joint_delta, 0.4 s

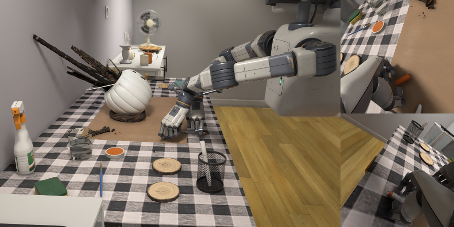R joints 45 64 -77 107 101 -45 -53, 323 -137 2, -12 8 -99, 18 98 5, 15, tips 17 26 107, 17 68 108, 6 44 74, -10 41 64, -22 39 58. L joints 76 -11 -110 65 59 -80 124, 449 -99 4, -10 -15 -98, -79 -59 17, 16, tips 17 -26 106, 17 -70 108, 6 -44 74, -10 -40 66, -21 -39 59. Torso joints 527. Camera 539 1021 507, -7 -94 -33, -100 6 3

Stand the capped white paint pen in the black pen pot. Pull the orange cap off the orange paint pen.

R532559530544545452502499t500500500i500500500m500500499r500499502l501500502 L504594604629450404479499t500500500i500501500m500500500r500500499l500500500 T501
